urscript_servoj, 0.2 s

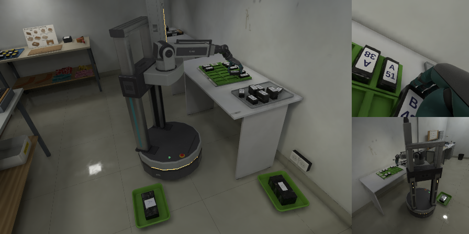R joints -44 80 28 -23 -49 39, 516 388 822, 0 -1 -100, 97 26 0, 87, tips 15 -3 122, 21 99 121, 4 98 123, -12 98 119, -28 94 102. Torso joints 611. Base. Camera 701 -1399 1587, -33 75 -57, 93 35 -8
servoj([-0.7616, 1.3958, 0.028, -0.4027, -0.8557, 0.6831])
rq_move(18)
set_thumb([0.015, -0.003, 0.122])
set_index([0.021, 0.099, 0.121])
set_middle([0.004, 0.098, 0.123])
set_ring([-0.012, 0.098, 0.119])
set_little([-0.028, 0.094, 0.102])
set_torso([0.611])
set_base([0.000, 0.000, 0.0000])

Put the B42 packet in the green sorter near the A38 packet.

servoj([-0.8125, 1.3791, 0.027, -0.2721, -0.7781, 0.4541])
rq_move(58)
set_thumb([0.016, 0.010, 0.123])
set_index([0.021, 0.093, 0.122])
set_middle([0.004, 0.095, 0.123])
set_ring([-0.013, 0.096, 0.120])
